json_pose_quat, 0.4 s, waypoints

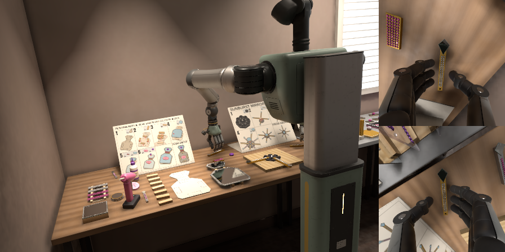R 427 -337 56, 0 0 -100, -91 41 0, 33, tips 0 -27 145, 23 25 147, 0 25 147, -23 25 147. L 606 183 44, 0 0 -100, 95 33 0, 28, tips 0 24 145, 23 -23 147, 0 -22 146, -23 -22 147. Base. Camera -875 784 605, 93 -28 -25, -31 -94 -10
{"right": {"position": [0.427, -0.337, 0.056], "rotation": [0.002, -0.543, 0.840, 0.001], "gripper": 0.033, "thumb": [0.000, -0.027, 0.145], "index": [0.023, 0.025, 0.147], "middle": [0.000, 0.025, 0.147], "ring": [-0.023, 0.025, 0.147]}, "left": {"position": [0.606, 0.183, 0.044], "rotation": [0.000, 0.581, 0.814, -0.002], "gripper": 0.028, "thumb": [0.000, 0.024, 0.145], "index": [0.023, -0.023, 0.147], "middle": [0.000, -0.022, 0.146], "ring": [-0.023, -0.022, 0.147]}, "base": [0.000, 0.000, 0.000]}

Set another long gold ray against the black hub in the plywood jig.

{"right": {"rotation": [0.003, -0.539, 0.842, 0.003], "gripper": 0.034}, "left": {"position": [0.611, 0.170, 0.015], "rotation": [0.000, 0.584, 0.812, 0.000], "gripper": 0.021, "thumb": [0.000, 0.019, 0.145], "index": [0.023, -0.018, 0.147], "middle": [0.000, -0.017, 0.147], "ring": [-0.023, -0.017, 0.147]}}
